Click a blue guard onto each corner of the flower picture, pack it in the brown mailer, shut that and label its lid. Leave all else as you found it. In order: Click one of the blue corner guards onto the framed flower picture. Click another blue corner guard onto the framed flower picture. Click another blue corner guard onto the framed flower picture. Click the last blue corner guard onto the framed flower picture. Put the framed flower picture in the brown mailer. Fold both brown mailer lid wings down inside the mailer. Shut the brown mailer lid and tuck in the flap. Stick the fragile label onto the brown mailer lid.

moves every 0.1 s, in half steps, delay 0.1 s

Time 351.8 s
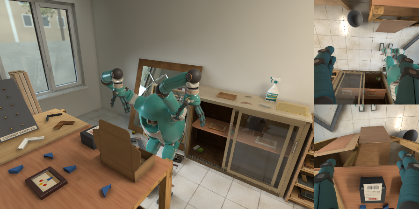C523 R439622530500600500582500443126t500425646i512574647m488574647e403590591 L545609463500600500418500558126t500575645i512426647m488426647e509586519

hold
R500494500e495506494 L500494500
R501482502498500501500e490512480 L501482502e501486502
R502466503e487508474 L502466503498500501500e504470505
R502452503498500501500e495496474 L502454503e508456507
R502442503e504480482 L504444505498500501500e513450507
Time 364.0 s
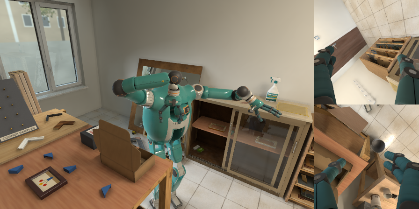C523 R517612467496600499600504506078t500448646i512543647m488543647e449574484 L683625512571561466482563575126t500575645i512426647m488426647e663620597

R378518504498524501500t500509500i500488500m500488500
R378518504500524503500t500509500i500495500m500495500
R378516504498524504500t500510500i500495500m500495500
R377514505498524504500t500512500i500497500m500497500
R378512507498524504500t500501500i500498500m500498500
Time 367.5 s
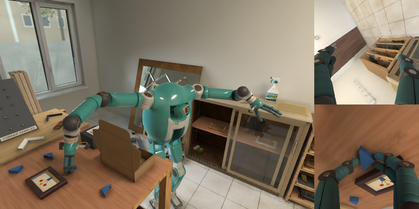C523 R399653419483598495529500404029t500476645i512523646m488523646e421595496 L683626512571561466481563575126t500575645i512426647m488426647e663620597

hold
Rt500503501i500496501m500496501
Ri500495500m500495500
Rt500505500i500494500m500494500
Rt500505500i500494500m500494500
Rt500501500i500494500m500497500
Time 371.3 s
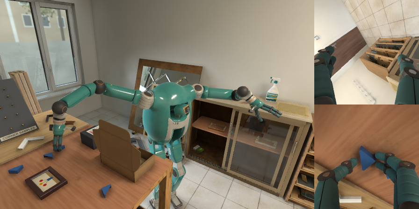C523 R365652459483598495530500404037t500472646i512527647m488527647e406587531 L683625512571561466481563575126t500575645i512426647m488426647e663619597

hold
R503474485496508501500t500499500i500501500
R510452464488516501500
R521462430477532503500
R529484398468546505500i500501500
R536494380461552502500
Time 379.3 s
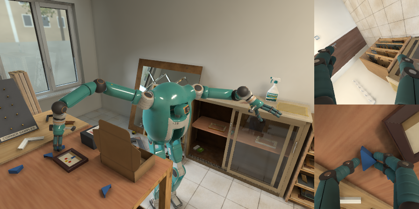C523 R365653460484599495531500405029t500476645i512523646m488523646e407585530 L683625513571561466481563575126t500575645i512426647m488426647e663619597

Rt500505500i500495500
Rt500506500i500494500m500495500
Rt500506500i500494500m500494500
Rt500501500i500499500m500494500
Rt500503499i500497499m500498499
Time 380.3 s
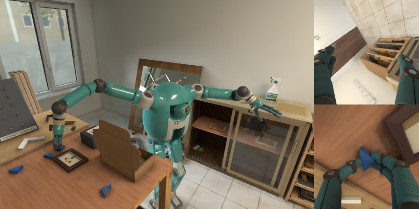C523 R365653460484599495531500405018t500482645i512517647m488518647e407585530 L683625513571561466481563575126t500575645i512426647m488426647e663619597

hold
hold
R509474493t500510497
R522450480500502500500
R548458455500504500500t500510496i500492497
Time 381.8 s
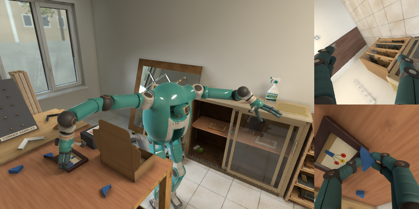C523 R397646416484599499515501401017t500482646i512517647m488517646e426598489 L683626512571561466481563575126t500575645i512426647m488426647e663619597

hold
hold
hold
R499500498
R499500498
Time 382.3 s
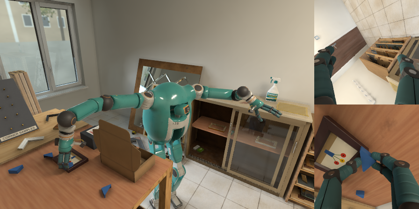C523 R397646416484599498515501401017t500482646i512517647m488517646e426598489 L683626512571561466481563575126t500575645i512426647m488426647e663619597

hold
hold
hold
R503502500
R504506502500502500500
R505508503
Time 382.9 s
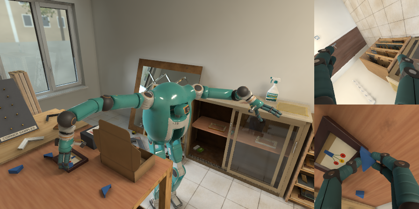C523 R397646416484599498515501401017t500482646i512517647m488517646e427598489 L683625513571561466481563575126t500575645i512426647m488426647e663619597

R505508503e494494505
R505508503500502500500e495492504
R505508503
R504510502
R501510502
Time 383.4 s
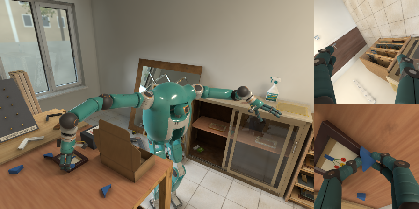C523 R399649417484599498514501401017t500482646i512517647m488517646e425597491 L683626513571561466481563575126t500575645i512426647m488426647e663619597

R500510500
R500510500
R500510500
R500510500
R500500500
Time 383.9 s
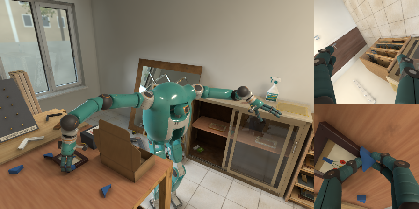C523 R399650417484599498514501401017t500483645i512517647m488518647e424597491 L683625513571561466481563575126t500575645i512426647m488426647e663619597

hold
hold
hold
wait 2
R500498500
R500494500
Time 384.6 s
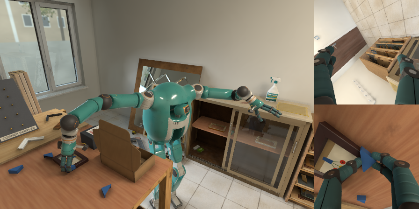C523 R399650417484599499514501401017t500483645i512517647m488518647e424597491 L683625512571561466481563575126t500575645i512426647m488426647e663619597

R498496504
R499498508
R499500511
R499502511
R498504507i500489496
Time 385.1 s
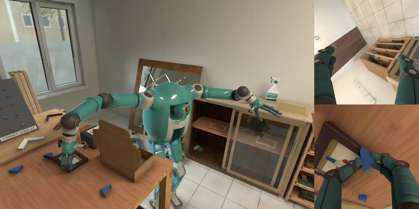C523 R398650419484599498514501401017t500483645i512517647m488518646e422596494 L683625513571561466481563575126t500575645i512426647m488426647e663619597

R500504503t500508497i500492497m500493498
R500504500t500503499i500497499m500498499
Rt500499500i500501500m500501500
Rt500498500i500502500m500502500
Rt500497500i500504500m500503500
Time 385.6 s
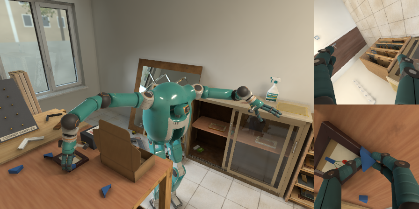C523 R398650419484599499514501401021t500481646i512519647m488519647e422596494 L683625513571561466481563575126t500575645i512426647m488426647e663619597

Rt500496500i500505500m500504500
Rt500493500i500509500m500509500
Ri500506500m500505500
hold
Ri500500499
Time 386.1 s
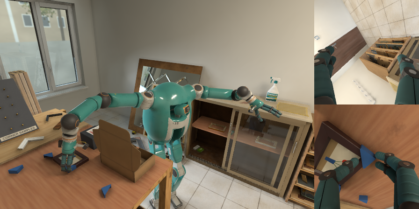C523 R398650419484599499514501401035t500473646i512526646m488526647e422596494 L683625513571561466481563575126t500575645i512426647m488426647e663619597

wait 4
R500500503
hold
R500500503
hold
hold
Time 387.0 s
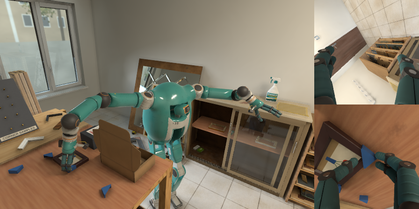C523 R398650420484599499514501401035t500473646i512526646m488526647e421596495 L683625513571561466481563575126t500575645i512426647m488426647e663619597

R498486504502500496500
R497476512501500492500
R495484527502500480500
R493498536503500472500
R493502526501500479500
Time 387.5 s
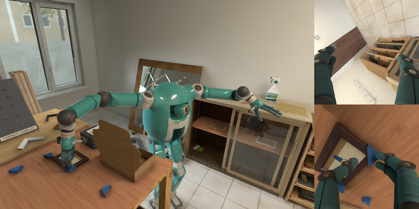C523 R398647424494600500514501401035t500473646i512526646m488526647e421595496 L683625513571561466481563575126t500575645i512426647m488426647e663619597

hold
hold
hold
R501500502
R501504502
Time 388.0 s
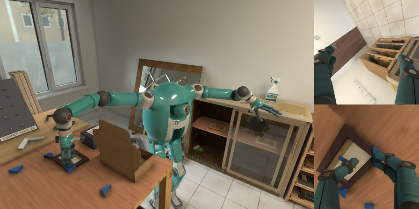C523 R398648426500600500514500401035t500473646i512526646m488526647e419595498 L683626512571561466481563575126t500575645i512426647m488426647e663619597

R500508503
R500512503
R500510503
R500510503
R500512503
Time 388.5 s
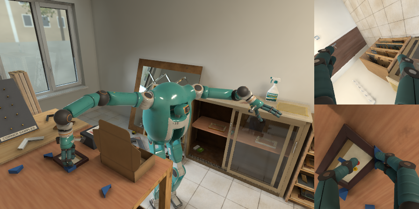C523 R398649427500600499514499401035t500473646i512526646m488526646e418594499 L683625513571561466481563575126t500575645i512426647m488426647e663619597

R500516503
R500520503
R499522506i500501501
R499526506
R499528506i500501502
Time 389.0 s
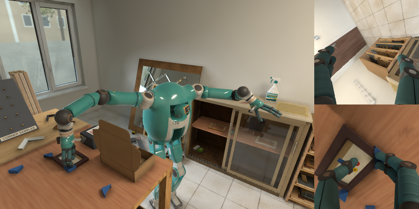C523 R397650427500600497514497401036t500473646i512526645m488527646e417594500 L683626513571561466481563575126t500575645i512426647m488426647e663619597

R499532506m500499502
R499536506
R501540507
R496504495502500499500i500500503 L496498495
R496504495
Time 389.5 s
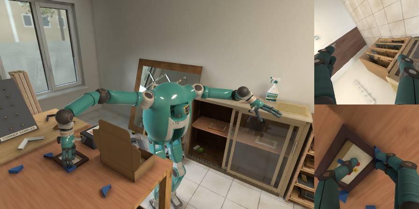C523 R397650427501600495513495401037t500473646i512527646m488528646e416593502 L683626513571561466481563575126t500575645i512426647m488426647e663620597

R498506497503500500500m500498501
Ri500501501
hold
hold
R503478523501492502500 L492494552502500509500t500496500i500504500m500504500
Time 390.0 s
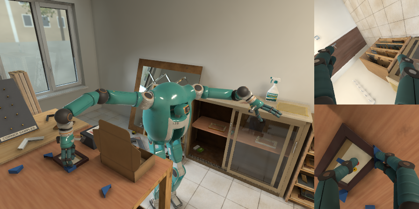C523 R397650427501600495513495401036t500473646i512526648m488526648e416593502 L683626513571561466481563575126t500575645i512426647m488426647e663620597

R508450549500484500500m500499499 L487488607502498516500t500488500i500512500m500512500e505468603
R518428578494474499500i500499499m500500499 L484480635502498522500t500488500i500512500m500512500e495432639
R525430590494466499500m500501499 L479484629504496525500t500490500i500511500m500511500e482422639
R528448575496466501500 L474488597505496526500t500493500i500511500m500511500e478444599
R528462549497470500500 L473488567504498525500t500494500i500511500m500511500e478460569
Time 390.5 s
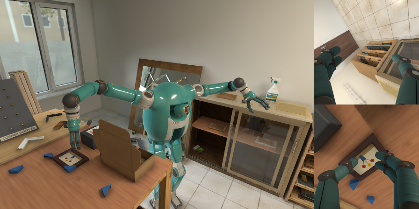C523 R401635443502600491534491406035t500473646i512526647m488525647e410584520 L678622540561572468470558576105t500562646i512440647m488440647e662608623

R528470536497472500500e494494525 L475490553504498522500t500494500i500511500m500511500e474458558
R530468538494472499500e491492547 L475486553504496522500t500494500i500511500m500511500e479470547
R555466541491458502500e491492553 L459484555508494539500t500493500i500511500m500511500e486478524
R583460541487442503500 L443470557510492558500t500492500i500511500m500511500e480460520
R610478523487436506500 L454484536511494550500t500492500i500511500m500511500e486464511
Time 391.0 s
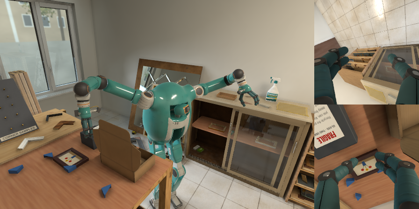C523 R412626454504599486563486423035t500473646i512526647m488526647e407581535 L668618555539588474453543577080t500553646i512456647m488456647e656599637

R616488505487440506500 L480490510t500491500i500512500m500512500e492480503
R620498495489444506500 L497500500t500491500i500512500m500512500e498496501
R622504490489450506500 Lt500491500i500505500m500505500e500500500
R622506493488456504500 Lt500490500i500506500m500506500
R620510495489460506500 Lt500489500
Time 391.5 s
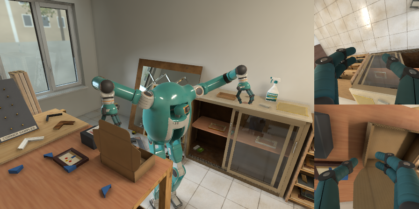C523 R444624455507597477593485467035t500473646i512526647m488526647e407582536 L663617558525594478446532578053t500540646i512470647m488470647e654594638

R620510497489462506500 Lt500498499i500503499m500503499
R621510502491464507500 Lt500487497i500512497m500512497
R622508506491466507500 Lt500495500i500501500m500501500
R621506512491468505500 Lt500487497i500508498m500508498
R618506517491470505500 Lt500500501i500495501m500495501
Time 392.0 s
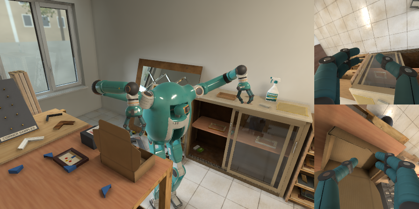C523 R477626455510595470600490501035t500473646i512526647m488526647e411584519 L664617558525594478446532578033t500527645i512477646m488477646e654594638

R619504521492472506500
R619502526492474506500
R615500529492474506500e581520403
R577500521495482504500e559506439
R530500509 L500500500498500501500t500501500
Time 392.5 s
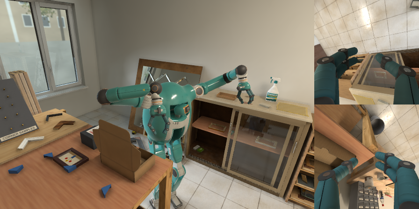C523 R508626462512593466596497527035t500473646i512526647m488526647e426590492 L664617558525594478446532578037t500527645i512474646m488474646e654594638

hold
hold
R499500498500500500500
hold
hold
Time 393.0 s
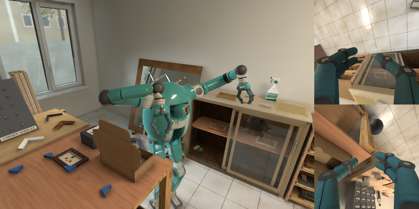C523 R509626463512593466596497527035t500473646i512526647m488526647e429590489 L664617558524594477446533577038t500528645i512473646m488473646e654594638

L501502502
hold
hold
hold
hold
B500501497
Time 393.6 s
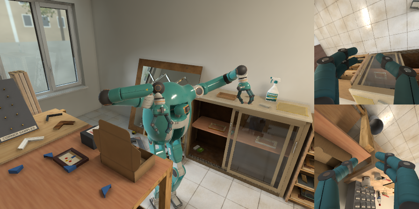C523 R509626463512593466596497527035t500473646i512526647m488526647e429590489 L664617558524594477446533577038t500528645i512473646m488473646e654595638

B500503492
B501505487
B501507483
B501508478
B501510473
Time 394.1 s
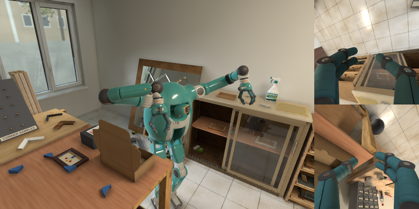C523 R506626464511593465597497523035t500473646i512526647m488526647e428590493 L665617553523594476449533580038t500528645i512473646m488473646e658595635

B502511469
B502513465
B502514460
B503516456
L500500500 B503518452
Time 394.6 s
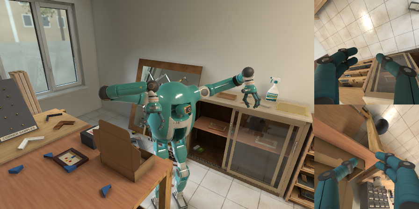C523 R497626470506593464599497510035t500473646i512526647m488526647e424590508 L666617538520594474460533586038t500528645i512473646m488473646e669595621

B503519449
B503520445
B504522441
B504523437
B504524434
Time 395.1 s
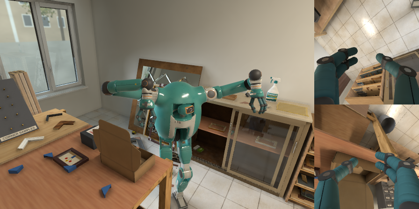C523 R485626482499593464599497490035t500473646i512526647m488526647e421590534 L664617514515594470478533592038t500528645i512473646m488473646e683595595

B505525432
B505526429
B505527426
B505528423
B506529421
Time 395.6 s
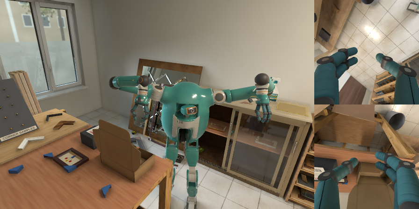C523 R472626503488593466592497461035t500473646i512526647m488526647e427590574 L653617481505594467506532594038t500528645i512473646m488473646e695595550

B506530419
B506530418
B506530416
B506531415
B506532414
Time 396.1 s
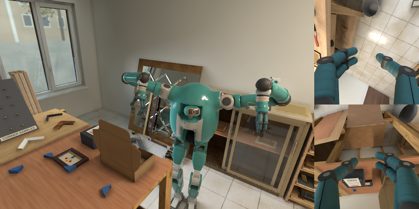C523 R467626525479593470578497437035t500473646i512526647m488526647e440590602 L634617454496594467532532589038t500528645i512473646m488473646e694595513

L499500498500500500500 B506532413
B507532412
B507532412
B507532412
B506532412
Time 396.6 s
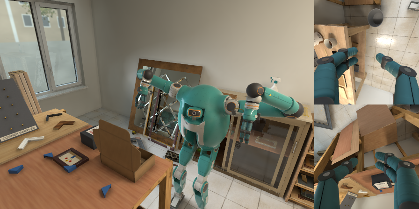C523 R468626552471593478553497416035t500473646i512526647m488526647e467590634 L603617431486594470559532574038t500528645i512473646m488473646e680594467

B506531413
B506531414
B506531415
B506531416
B506530417
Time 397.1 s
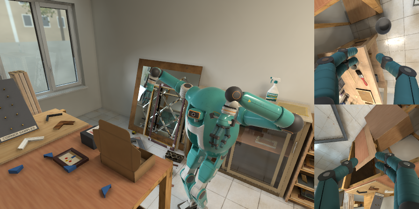C523 R479626579465593490520497402035t500473646i512526647m488526647e511590657 L563617418476594477581532549038t500528645i512473646m488473646e644594422

B506530419
B506529421
B505528423
B505527425
B505526428
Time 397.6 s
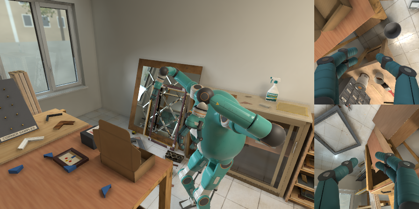C523 R493626596464593500494497400035t500473646i512526647m488526647e541590662 L531617419471594484591532526038t500528645i512473646m488473646e614594403

B505525431
B504524434
B504523437
L500500500 B504522441
B503521445
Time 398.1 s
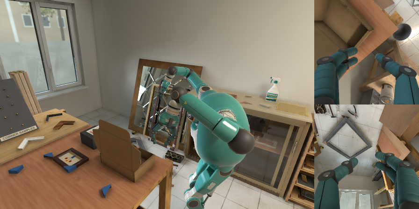C523 R510626608465593509469497405035t500473646i512526647m488526647e574590660 L503617427468594492595532502038t500528645i512473646m488473646e579594391

B503519448
B503517452
B503516456
B502515460
B502513464
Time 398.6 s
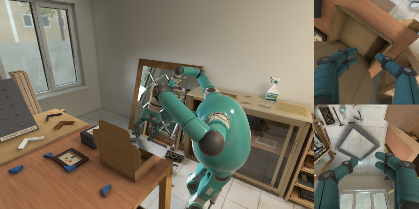C523 R525626614467593515451497413035t500473646i512526647m488526647e600590651 L482617437467594498593532483038t500528645i512473646m488473646e546594387

B502512468
B501510473
B501508478
B501506482
B501505487
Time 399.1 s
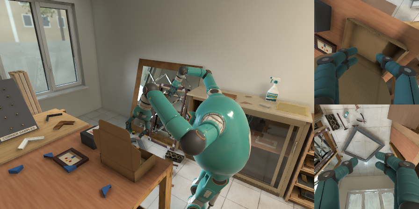C523 R532626616469593518443497418035t500473646i512526647m488526647e610590647 L474617444467594502591532475038t500528645i512473646m488473646e534594388

B500503491
hold
hold
hold
hold
